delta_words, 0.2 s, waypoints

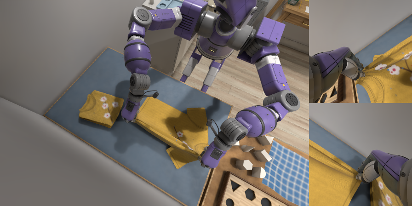R -86 693 210, -2 100 -4, -49 -5 -87, 0, tips 16 35 124, 22 49 125, 4 47 125, -12 47 122. L 244 694 26, -2 100 -3, 49 4 87, 0, tips 15 -35 125, 21 -50 125, 4 -49 126, -12 -47 122. Base. Camera 785, 3 92 40, 100 -3 0

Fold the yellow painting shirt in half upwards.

R left 2 up 19 near 4 tipnear 1 tipleft 1t507546473i495472484m501486492r500501500 L left 2 up 19 near 4 tipnear 1 tipleft 1 open 1t507454473i497525486m501516491r500500500
